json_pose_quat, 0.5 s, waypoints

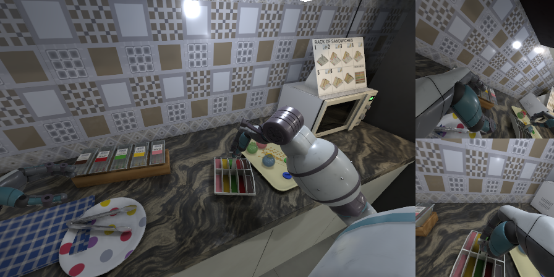R 546 -433 166, 24 31 -92, 78 -63 0, 2, tips 21 47 153, 29 69 154, 6 71 154. L 658 106 228, -19 -93 -31, -98 20 0, 82, tips 21 -7 153, 30 -109 155, 6 -109 154. Base. Head -34 35. Camera 176 -50 595, 68 -46 -57, -56 -83 0
{"right": {"position": [0.546, -0.433, 0.166], "rotation": [0.088, -0.883, -0.423, -0.181], "gripper": 0.002, "thumb": [0.021, 0.047, 0.153], "index": [0.029, 0.069, 0.154], "middle": [0.006, 0.071, 0.154]}, "left": {"position": [0.658, 0.106, 0.228], "rotation": [0.456, 0.511, -0.625, 0.374], "gripper": 0.082, "thumb": [0.021, -0.007, 0.153], "index": [0.030, -0.109, 0.155], "middle": [0.006, -0.109, 0.154]}, "base": [0.000, 0.000, 0.000], "head": [-0.598, 0.607]}

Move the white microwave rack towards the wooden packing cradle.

{"right": {"position": [0.559, -0.435, 0.165], "rotation": [0.050, -0.948, -0.250, -0.191], "gripper": 0.000, "thumb": [0.025, 0.074, 0.142], "index": [0.029, 0.050, 0.146], "middle": [0.006, 0.063, 0.150]}, "left": {"position": [0.658, 0.107, 0.228], "rotation": [0.455, 0.511, -0.628, 0.371], "thumb": [0.022, -0.007, 0.153], "middle": [0.006, -0.108, 0.154]}, "base": [-0.001, 0.000, 0.000]}
